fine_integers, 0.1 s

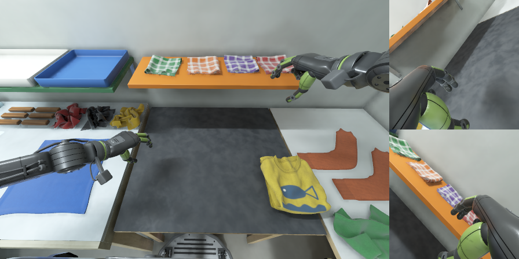R 501 -259 355, 38 14 -92, 85 33 40, 71, tips 15 4 125, 24 90 125, 6 89 125, -10 41 66, -22 39 60. L 403 206 130, 24 -18 -95, -75 59 -30, 60, tips 15 -9 125, 23 -84 125, 6 -84 125, -10 -40 66, -22 -39 59. Base. Camera 100 1 609, 66 1 -75, 2 -100 0
50132,-25870,35494,16201,23594,4893,7066,1463,379,12470,2415,8956,12546,644,8934,12519,-1016,4062,6554,-2170,3918,5969,40287,20595,13009,-13069,26739,-4136,6013,1510,-906,12455,2346,-8405,12526,649,-8434,12499,-1041,-4041,6581,-2167,-3906,5935,0,0,0

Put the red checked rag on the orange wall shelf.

47872,-24283,33181,15728,24205,4863,7068,1469,388,12473,2413,8974,12545,640,8952,12521,-1018,4066,6570,-2146,3918,5970,40263,20606,13027,-13070,26738,-4152,5997,1520,-893,12455,2421,-8461,12524,645,-8478,12510,-1003,-4060,6546,-2158,-3905,5992,1,6,-1
